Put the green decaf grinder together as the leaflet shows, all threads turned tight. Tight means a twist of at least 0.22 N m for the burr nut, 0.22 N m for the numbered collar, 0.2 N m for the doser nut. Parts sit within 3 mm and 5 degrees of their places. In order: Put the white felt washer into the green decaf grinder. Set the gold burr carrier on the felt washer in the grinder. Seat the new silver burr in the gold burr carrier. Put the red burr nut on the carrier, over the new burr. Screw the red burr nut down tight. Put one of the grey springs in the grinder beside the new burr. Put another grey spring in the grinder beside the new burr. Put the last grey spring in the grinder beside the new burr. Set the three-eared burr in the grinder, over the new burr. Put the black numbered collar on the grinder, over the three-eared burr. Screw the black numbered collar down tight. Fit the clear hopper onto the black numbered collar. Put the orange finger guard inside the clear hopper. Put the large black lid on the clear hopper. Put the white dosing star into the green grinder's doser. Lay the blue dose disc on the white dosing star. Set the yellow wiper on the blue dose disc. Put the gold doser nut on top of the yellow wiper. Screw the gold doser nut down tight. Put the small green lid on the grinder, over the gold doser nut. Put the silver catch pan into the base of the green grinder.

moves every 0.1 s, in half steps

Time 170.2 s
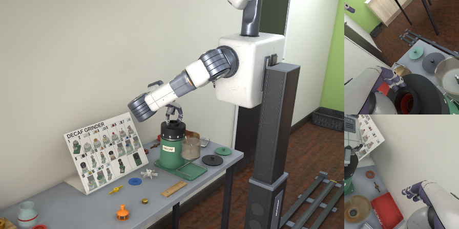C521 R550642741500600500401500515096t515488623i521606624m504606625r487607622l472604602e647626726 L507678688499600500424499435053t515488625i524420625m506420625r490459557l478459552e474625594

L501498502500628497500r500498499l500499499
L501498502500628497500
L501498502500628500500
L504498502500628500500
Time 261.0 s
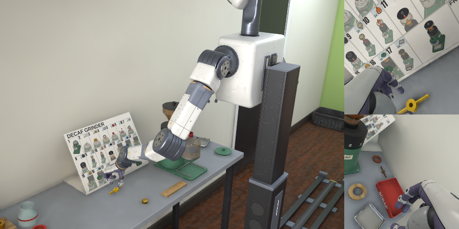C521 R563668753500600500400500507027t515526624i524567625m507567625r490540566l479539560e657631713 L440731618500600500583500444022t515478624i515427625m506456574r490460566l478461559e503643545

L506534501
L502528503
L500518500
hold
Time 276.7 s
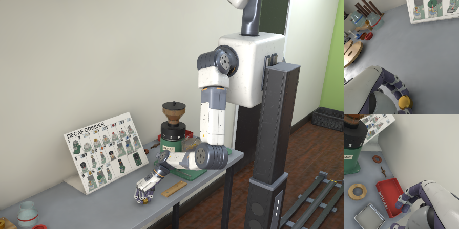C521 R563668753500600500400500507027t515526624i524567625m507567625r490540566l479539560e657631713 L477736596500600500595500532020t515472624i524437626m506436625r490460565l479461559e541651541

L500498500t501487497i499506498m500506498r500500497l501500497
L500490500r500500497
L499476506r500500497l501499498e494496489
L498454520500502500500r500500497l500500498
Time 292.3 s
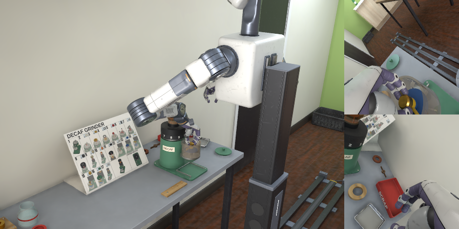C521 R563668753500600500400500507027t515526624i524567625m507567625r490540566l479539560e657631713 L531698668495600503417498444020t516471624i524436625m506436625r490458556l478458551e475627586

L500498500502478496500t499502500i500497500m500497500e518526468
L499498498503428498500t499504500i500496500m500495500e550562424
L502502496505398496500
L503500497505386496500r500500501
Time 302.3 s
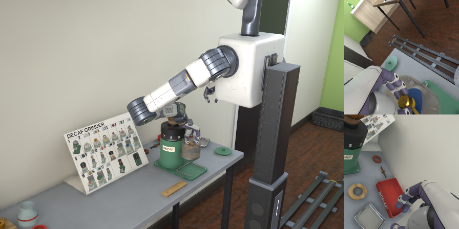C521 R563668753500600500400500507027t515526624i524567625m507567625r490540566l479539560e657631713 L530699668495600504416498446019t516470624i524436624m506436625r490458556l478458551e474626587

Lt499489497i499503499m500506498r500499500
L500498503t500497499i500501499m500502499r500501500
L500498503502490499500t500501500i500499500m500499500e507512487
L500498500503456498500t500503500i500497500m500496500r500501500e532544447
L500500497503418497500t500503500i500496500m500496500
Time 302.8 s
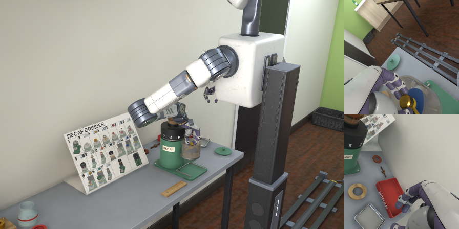C521 R563668753500600500400500507027t515526624i524567625m507567625r490540566l479539560e657631713 L530698669496600504422499438024t516473624i524434624m507435625r490458556l478458551e476629583

L501500494505392496500e591586402
L503500497505384496500t500502500i500501500m500497500r500500501l500501501
L503502497505382496500i500500501r500501502l500502504
L503502500505382496500i500499501r500501506l500501503
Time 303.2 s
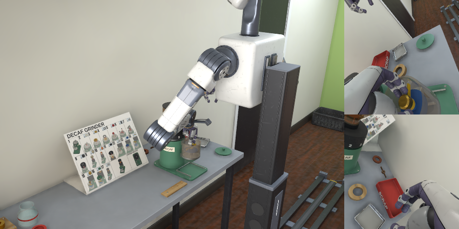C521 R563668753500600500400500507027t515526624i524567625m507567625r490540566l479539560e657631713 L531698668496600503483503401029t516475624i524433625m507430625r490459557l478459552e496646567

L501500502503382495500r500501504l501501505
L501500502501382494500l501501504
L500502500498382494500i500499500r500499504l500500503e657544533
L500502500495382494500t499495500i500505500m500505500r500500505l500500503e639530558
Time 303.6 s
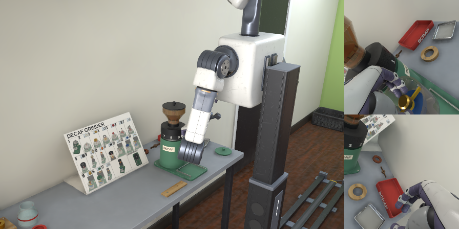C521 R563668753500600500400500507027t515526624i524567625m507567625r490540566l479539560e657631713 L531698668499600502558502419030t516476624i524431625m507430625r490460562l478461557e528658566

L500500503496382495500i500505500
L502500503497390500500i500505500m500505500e621506580
L504500502498426501500t500501500i500505500m500505500
L503500500498466501500t501499500i500501500m500501500
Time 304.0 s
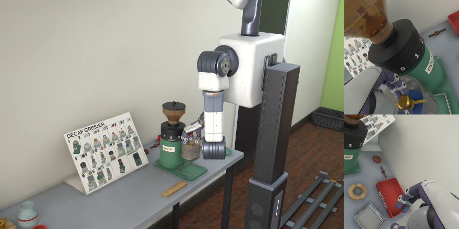C521 R563668753500600500400500507027t515526624i524567625m507567625r490540566l479539560e657631713 L531698669501600501595500470022t514472624i524435626m507434626r490460566l478461559e549660578

L499500498t501493498i499503499m499504498r500500499l501500499
Lt501486497i498506498m499507497r500500497l501500497
Lt502483495i498508497m499509496
L500500500498508501500t501484495m500508497r500500497
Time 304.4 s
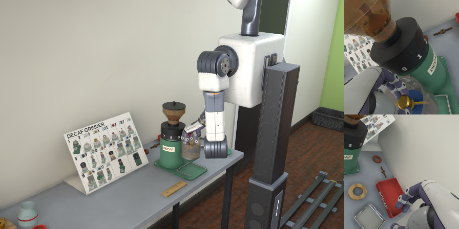C521 R563668753500600500400500507027t515526624i524567625m507567625r490540566l479539560e657631713 L531698669500600501597500477020t515471624i524436625m506435625r490460564l479460557e550660579

L499500498498544501500t501483495i499509497m500509497r500500497l500500498
L499500498501584502500l500500498e408500440
L499498498502608503500t500484495i499508498r500500497l501499498
L499500498504616505500r500500497l501499498e356478436
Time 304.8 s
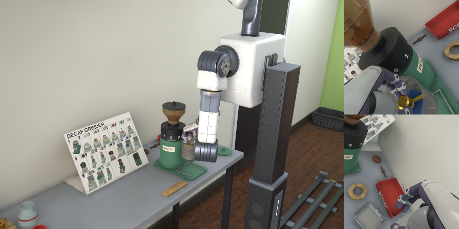C521 R564668753500600500400500507027t515526624i524567625m507567625r490540566l479539560e657631713 L531698669499600500578501437019t516470624i524437625m506436625r490460561l479460555e536660571

L500500500503618507500
L500498500503618507500t499484495r500499497l500500498
L498498501499616506500e335436499
L498498501498616504500
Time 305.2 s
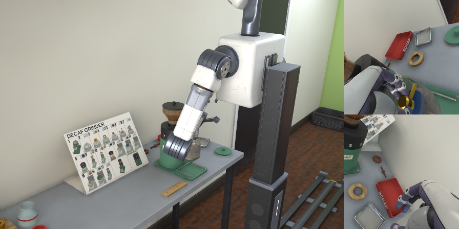C521 R563668753500600500400500507027t515526624i524567625m507567625r490540566l479539560e657631713 L531699668495600503511504401018t516470624i524438625m506436626r491459557l479460552e507651564

L497498502497616502500t499484495r499499499l500499499
L498498504496618501500
L498498504494614502500
L498498504495608504500t499486496i499505498m500506497r500499499
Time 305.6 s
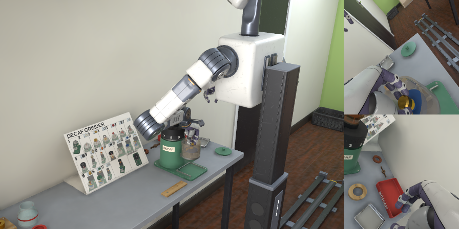C521 R563668753500600500400500507027t515526624i524567625m507567625r490540566l479539560e657631713 L531699668495600503446500416019t516471624i524438625m506436625r490458556l479459551e480634578

L497498502498574501500t499495499i500502500m500502499r500499500
L495498504499532498500t500501500i500499500m500499500r500501500
L497498502500472497500t499503500i500497500m500497500r500501500
L498498501503428498500t499504500i500496500m500495500e537548434
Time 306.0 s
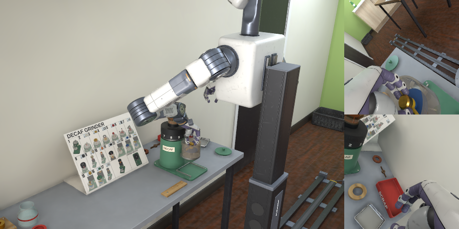C521 R563668753500600500400500507027t515526624i524567625m507567625r490540566l479539560e657631713 L530699668495600503420498440023t516473624i525435625m506435625r490459556l479459551e475627585

L503500497505400496500
L503500497505390496500i500497500m500497500r500500501l500500501
L502500499506382495500m500498500
L503500500507382497500m500499500r500500502
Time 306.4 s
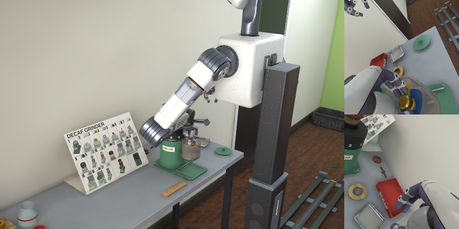C521 R563668753500600500400500507027t515526624i524567625m507567625r490540566l479539560e657631713 L531698668496600503468502405029t515475624i525432625m506430625r490459557l478459552e492643568

L501502502505382496500i499499500r500500503l501502503
L501500502501382494500r500501503l500501503e664570497
L500500503498382494500r500499505l501503504
L501500502495382494500t500498500i500502500m500502500r500500506l500501505e655540550
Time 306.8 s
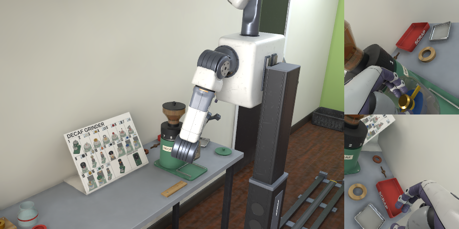C521 R563668753500600500400500507027t515526624i524567625m507567625r490540566l479539560e657631713 L531698668499600503553503415030t515476624i524431625m506430625r490459561l478460555e522657565

L503500503496382495500t500495500i500504500m500505500
L502502503498384497500i500504500r500501503e633512580
L502502503497412500500t500495500i500505500m500505500
L500500500498454501500t500498500i500499500m500501500
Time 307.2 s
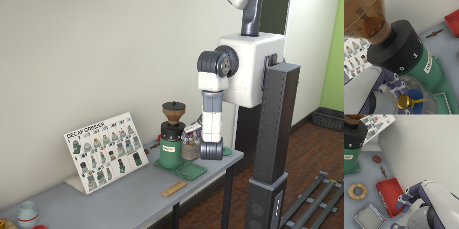C521 R563668753500600500400500507027t515526624i524567625m507567625r490540566l479539560e657631713 L531698669500600501596500472022t515472625i524435625m506434626r490460566l478461559e547660578

L499500498t500495499i500502500m500503499
L499500498500500500500t501489497i499504499m500506497r500500497l501499498
L498500501500530500500t501483494i499508497m500509496
L498500501500568500500t501484495r500500497l501499497
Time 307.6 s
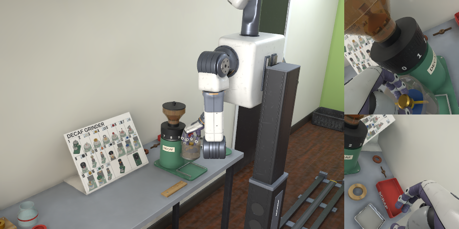C521 R563668753500600500400500507027t515526624i524567625m507567625r490540566l479539560e657631713 L531699669500600501596500472019t516470624i524436625m506436625r490460564l479460558e547660578

L498498501500596503500t501483495i499508498m500508497r500500497e390494437
L498498501502606506500r500500497l500500498
L498498501503608507500r500500497l500500498
L501498502503608507500t500485495i499506498m500507498
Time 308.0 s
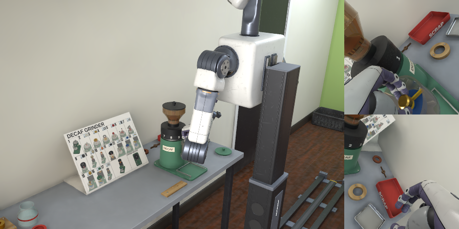C521 R563668753500600500400500507027t515526624i524567625m507567625r490540566l479539560e657631713 L531699668497600501558503419019t516470624i524436625m506436625r490460561l479460555e526658567

L500498500502580506500t500493498i500503499m500503499r500500499e390464478
L502498499502542503500t500501500i500499500m500499500r500500502l500500501
L502500499502492499500t500503500i500498500m500497500r500500502
L502502499501456494500t499504500i500496500m500495500
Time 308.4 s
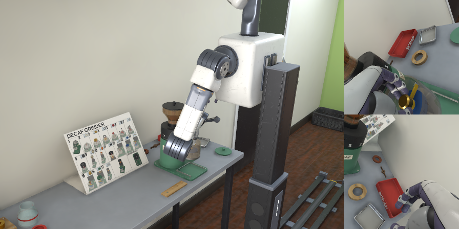C521 R563668753500600500400500507027t515526624i524567625m507567625r490540566l479539560e657631713 L531699668495600504529505404022t516472624i524435625m506435625r491460561l479460555e513654564

L502504499499454493500
L502502499500474497500t500503500m500498500l500500501
Lt500502500i500499500r500500502l500500502
L498500501t499501500i500499500m500499500
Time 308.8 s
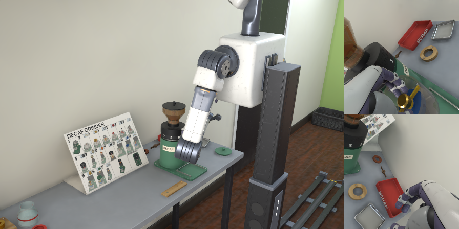C521 R564668753500600500400500507027t515526624i524567625m507567625r490540566l479539560e657631713 L531699668497600503548504412029t516475624i524432625m506431625r491460562l479460556e522656564

Lr500500502l500500502
Lt499495500i500505500m500505500r499500503l500501503
Li500505500
L500500503i499505500
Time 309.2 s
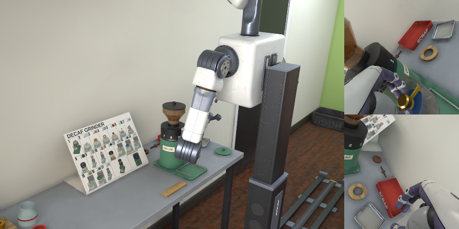C521 R563668753500600500400500507027t515526624i524567625m507567625r490540566l479539560e657631713 L531699668497600503548504412025t515474624i524433625m506433625r490460565l478461559e522656564

Lt500496500i499500500m500499500
Lt500498500i499501500m500502500
Lt502484495i499507498m500508497r500499498l501500498
Lt503471489i498515495m499515494r500500497
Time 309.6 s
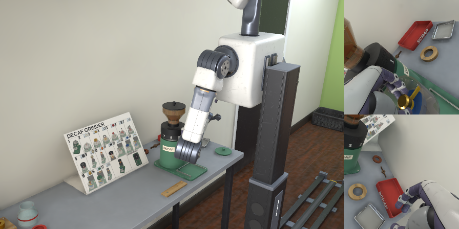C521 R563668753500600500400500507027t515526624i524567625m507567625r490540566l479539560e657631713 L531699668497600503548504412021t515471624i523435625m506435625r490460566l478461560e522656565

Lt504466484i498518493m499517492l501500497
Lt504467485r500500497
L498500501t504466485i497518494m500517492r500500497l501500497
Lt504467485i497517494r500500497
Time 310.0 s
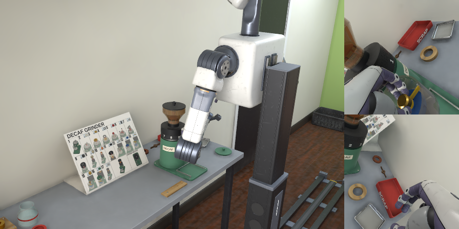C521 R563668753500600500400500507027t515526624i524567625m507567625r490540566l479539560e657631713 L531699668497600503548504412017t515469624i524437625m506436625r490460562l479461556e522656565

L497500502r500500497l501499498
L497500502500502500500r500499497l500500498
L497500502500508500500
L498500501500516503500t504466485r500499498l500500498
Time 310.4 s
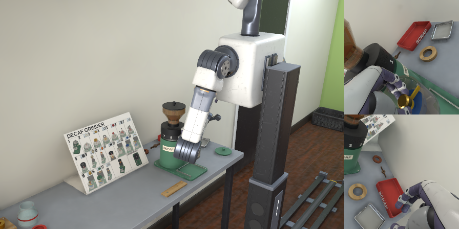C521 R563668753500600500400500507027t515526624i524567625m507567625r490540566l479539560e657631713 L531699668497600503545504411017t515470624i524438625m507437625r490460558l479461553e521656565

L498500501500520503500
L498500501500522503500
L498500501501522502500r500499499l500499499
L498500501501522502500
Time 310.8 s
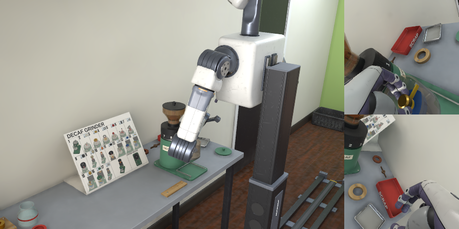C521 R563668753500600500400500507027t515526624i524567625m507567625r490540566l479539560e657631713 L531699668496600503534504406017t516470624i524438625m507437625r490459557l479460552e516655564

L498500501501520502500
L498500501501520502500m499516493r500499499l500499499
L500500503500522500500
L498500501498522501500
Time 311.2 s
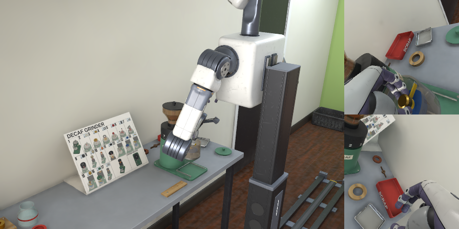C521 R563668753500600500400500507027t515526624i524567625m507567625r490540566l479539560e657631713 L531699668496600504519505402017t516470624i524438625m507437625r490458556l478458551e510653564

L500500503498522501500e462486507
L500500503500522500500
L498500501500522500500
L498500501500520500500
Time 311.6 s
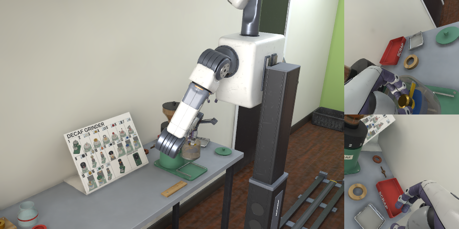C521 R563668753500600500400500507027t515526624i524567625m507567625r490540566l479539560e657631713 L531699668496600504507504400017t517470624i524437625m507437625r490458556l478458551e504650565

L500500503498520501500
L500500503498522501500
L500500503500522500500
L500500503500522500500
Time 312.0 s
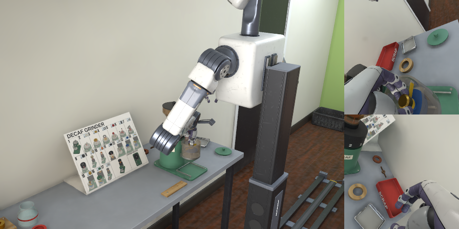C521 R563668753500600500400500507027t515526624i524567625m507567625r490540566l479539560e657631713 L531699668496600504491504400017t517470624i524437625m506438625r490458556l478458551e499647566

L501500502500522500500t500465484r499499500
L501500502498522501500
L501500502498522501500
L501500502498522501500
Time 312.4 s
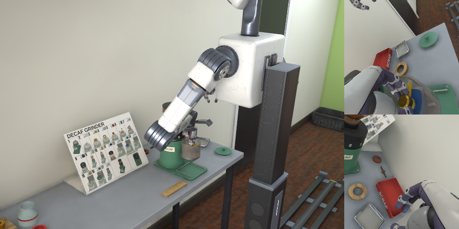C521 R563668753500600500400500507027t515526624i524567625m507567625r490540566l479539560e657631713 L531699668495600504477503403017t517470624i524437625m506438625r490457556l478458551e493644568

L501500502500522500500
L501500502500520500500
L501500502498520501500
L501500502498522501500t499466485
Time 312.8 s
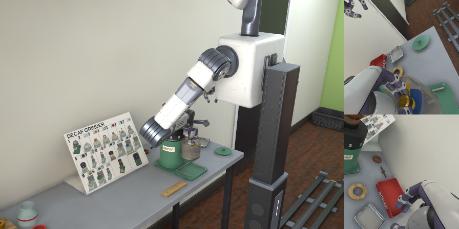C521 R563668753500600500400500507027t515526624i524567625m507567625r490540566l479539560e657631713 L531699668495600504464502407017t517470624i524437625m506438625r490457556l478458551e489641570

L501500502498522501500
L501500502500520500500
L501500502500516500500
L501500502499512498500
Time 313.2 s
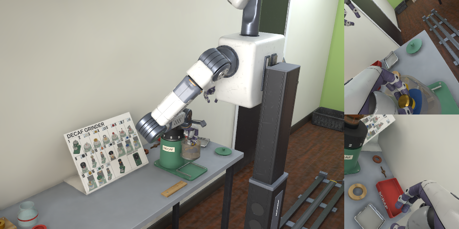C521 R563668753500600500400500507027t515526624i524567625m507567625r490540566l479539560e657631713 L531699668496600504454502411017t517470624i524437625m506438625r490457556l478458551e485638573

L501500502497508500500
L501500502498508501500t498466484m499514493
L501500502500508500500
L501500502500508500500
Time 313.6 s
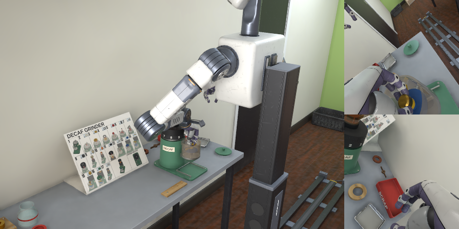C521 R563668753500600500400500507027t515526624i524567625m507567625r490540566l479539560e657631713 L531699668496600504449501414017t517470624i524437625m506438625r490457556l478458551e483637574

L501500502500508500500
L501500502498508501500
L501500502498508501500
L500498503500508500500t497466485
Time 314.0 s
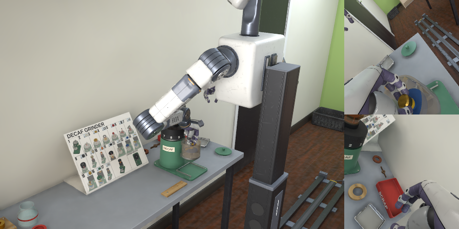C521 R563668753500600500400500507027t515526624i524567625m507567625r490540566l479539560e657631713 L531699668496600503445500416017t517470624i524437625m505438625r490457556l478458551e482636575

L501498502500508500500
L500498503500508500500
L501498502500508500500
L500498503500508500500
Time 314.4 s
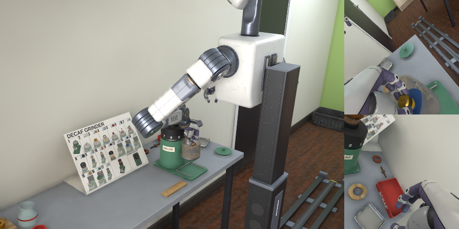C521 R563668753500600500400500507027t515526624i524567625m507567625r490540566l479539560e657631713 L531699668496600504442501418017t517470624i524437625m505438625r490457556l478458551e481634576

L501498502500508500500
L500498503498508501500t496466484e490490513
L500498503500508500500e490490513
L500498503500508500500e492490512
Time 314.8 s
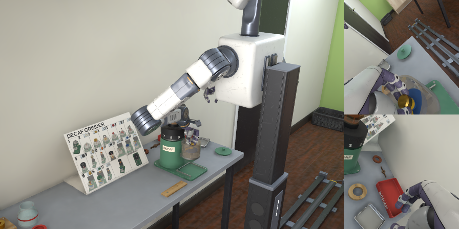C521 R563668753500600500400500507027t515526624i524567625m507567625r490540566l479539560e657631713 L531699668496600503438500421017t514470624i524438625m505438625r490457556l478458551e479633578

L500498503501506502500e493492508
L501498504501508502500
L501498504500508500500
L500498503500508500500
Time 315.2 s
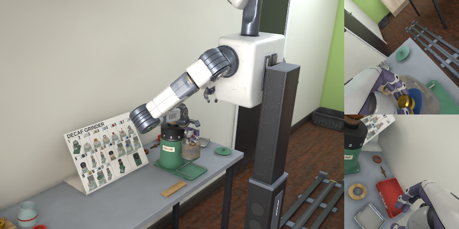C521 R563668753500600500400500507027t515526624i524567625m507567625r490540566l479539560e657631713 L531699668496600504435500424017t514470624i524437625m505438625r490457556l478458551e478631579

L500498503500508500500
L501498504498508501500t499467485
L501498504498508501500
L500498503500508500500
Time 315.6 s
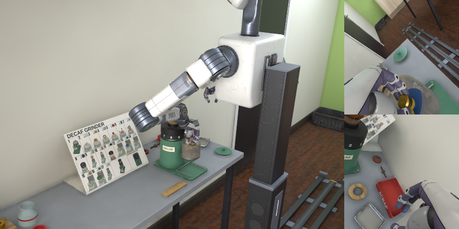C521 R563668753500600500400500507027t515526624i524567625m507567625r490540566l479539560e657631713 L531699668496600503431499427017t514470624i524437625m505438625r490457556l478458551e477630581

L500498503500508500500
L500498503500508500500
L502498503501508502500
L500498503501508502500
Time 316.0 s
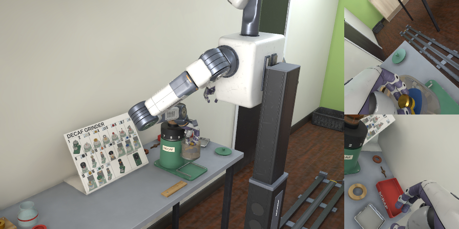C521 R563668753500600500400500507027t515526624i524567625m507567625r490540566l479539560e657631713 L530699668496600504429499430017t514470624i524437625m505438625r490457556l478458551e476629582

L500498503500508500500
L500500500500500500500t500466485i497518493
hold
hold
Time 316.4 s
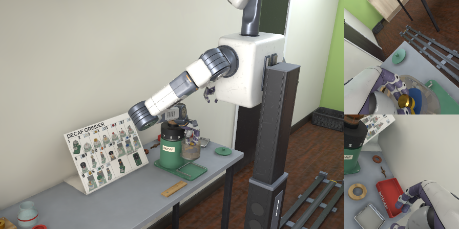C521 R563668753500600500400500507027t515526624i524567625m507567625r490540566l479539560e657631713 L530699668496600504428500431017t514470624i525437625m505438625r490457556l478458551e476629582

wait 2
L501500502500508500500
L501500502500516500500
L500500500500522500500
L500500500500522500500
